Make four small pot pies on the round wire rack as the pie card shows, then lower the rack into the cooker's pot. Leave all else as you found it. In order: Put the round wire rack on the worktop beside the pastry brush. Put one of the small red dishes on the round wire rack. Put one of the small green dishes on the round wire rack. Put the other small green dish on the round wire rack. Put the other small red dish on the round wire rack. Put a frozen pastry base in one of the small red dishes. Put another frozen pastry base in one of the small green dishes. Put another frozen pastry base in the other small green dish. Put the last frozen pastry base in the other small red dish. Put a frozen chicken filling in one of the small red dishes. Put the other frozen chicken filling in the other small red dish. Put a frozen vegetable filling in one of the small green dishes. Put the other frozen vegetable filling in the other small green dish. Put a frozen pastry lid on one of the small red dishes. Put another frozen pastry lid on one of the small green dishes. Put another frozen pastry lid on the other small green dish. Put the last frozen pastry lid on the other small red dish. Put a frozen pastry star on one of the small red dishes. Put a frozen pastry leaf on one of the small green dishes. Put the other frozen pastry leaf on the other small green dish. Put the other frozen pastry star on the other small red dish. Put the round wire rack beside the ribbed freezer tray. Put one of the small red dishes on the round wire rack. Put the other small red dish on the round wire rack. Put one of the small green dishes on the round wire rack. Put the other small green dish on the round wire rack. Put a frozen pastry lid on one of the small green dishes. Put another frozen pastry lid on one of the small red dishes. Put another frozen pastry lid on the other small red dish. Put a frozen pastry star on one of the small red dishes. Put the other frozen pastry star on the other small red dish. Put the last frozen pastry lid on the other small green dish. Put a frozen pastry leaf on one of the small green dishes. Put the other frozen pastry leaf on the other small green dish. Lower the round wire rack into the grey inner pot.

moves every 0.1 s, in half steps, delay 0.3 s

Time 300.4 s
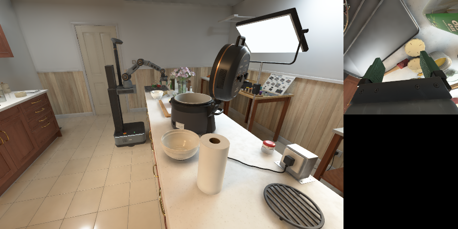C524 R472618796505600500597495477084e392536803

R528538471498462498500
R523546478498470498500
R516548485500480498500
R509532492
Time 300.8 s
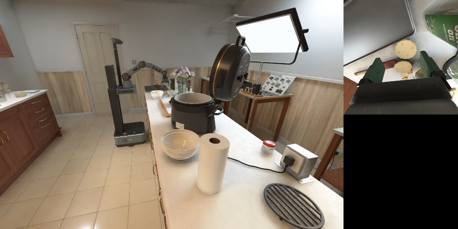C524 R479624790505600501600495505084e397544800

R504512497500498500500
hold
hold
R500518500499506504500
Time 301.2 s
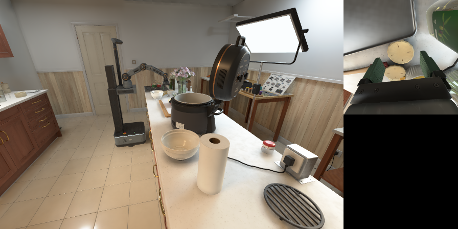C524 R481631787505600502599495514084e400550798

R500536500497512509500
R500542502497510507500
R500534500499506504500
R498522500
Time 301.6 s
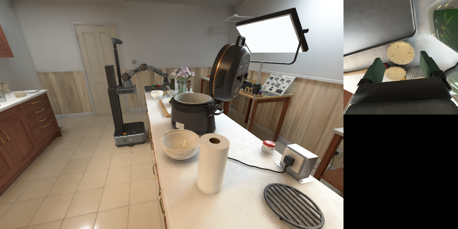C524 R481635787502600501599498510084e402553798

R500516500
R500510500
R500506500
hold
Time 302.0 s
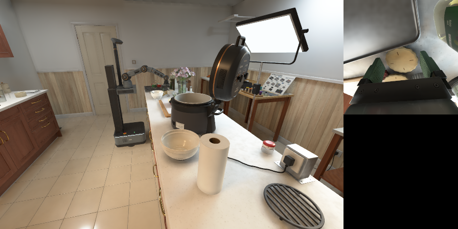C524 R481640788500600500600500508084e403557798

hold
R500500500500500500474
hold
hold
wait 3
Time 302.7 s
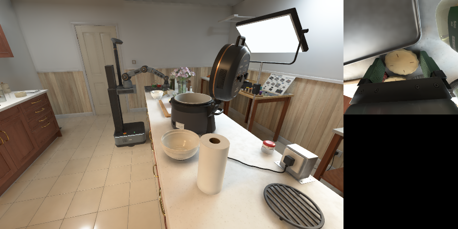C524 R481641788500600500600500508084e404557798

hold
hold
R500496500
R500480500
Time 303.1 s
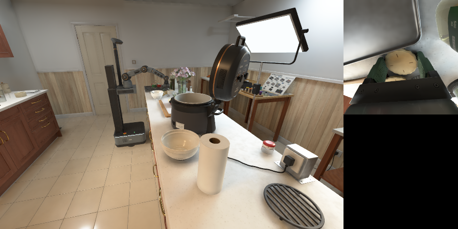C524 R481641788500600500600500508068e404557798

R500458500
R500432500
R498414500500500500497
R498400500
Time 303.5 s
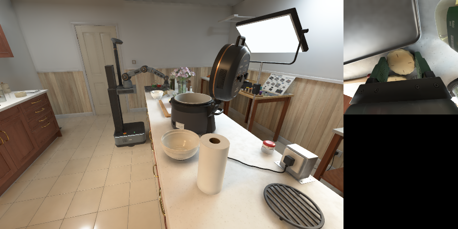C524 R481638788500600500600500508061e403555798

R498394502
R494396513
R486408529500500502500
R473440557503500504500
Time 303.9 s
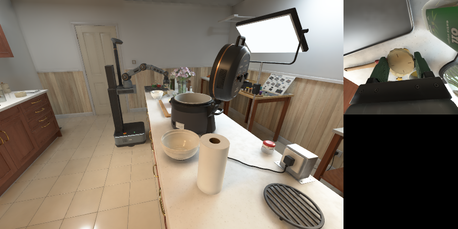C524 R481620788500600500600500508061e399547799

R461472581503500506500
R455496596503500506500
R453506599503500506500
R453510599503500506500
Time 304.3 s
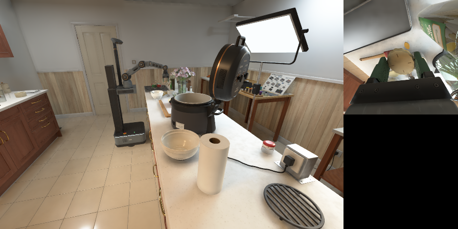C524 R477604796499600501600501507060e393537804

R455510596503500506500
R453510599
R453510597503500504500
R453510597503498506500
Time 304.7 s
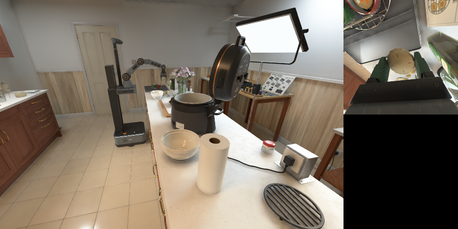C524 R467605817495600503600505508060e387530812

R455510596503498506500
R453510599503500506500
R453510599505500505500
R456512592505500505500
